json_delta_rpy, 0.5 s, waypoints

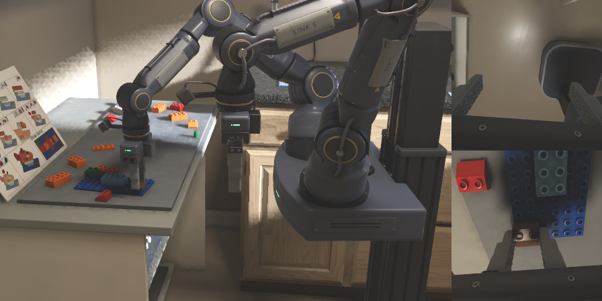R 532 -18 46, 0 -1 -100, -23 -97 1, 30. L 301 391 241, 0 0 -100, 0 -100 0, 110. Base. Camera 337 1347 632, -2 -94 -34, -100 2 1

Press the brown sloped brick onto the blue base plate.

{"right": {"position": {"x": 0.6, "y": 0.1, "z": -6.9}, "rotation": {"roll": 0.0, "pitch": 0.0, "yaw": -0.5}, "grip": 0.00}, "left": {"position": {"x": 0.1, "y": 0.0, "z": 0.0}, "rotation": {"roll": 0.0, "pitch": -0.1, "yaw": 0.0}}, "base": {"forward": 0.1, "left": 0.1, "turn_left": 0.0}}
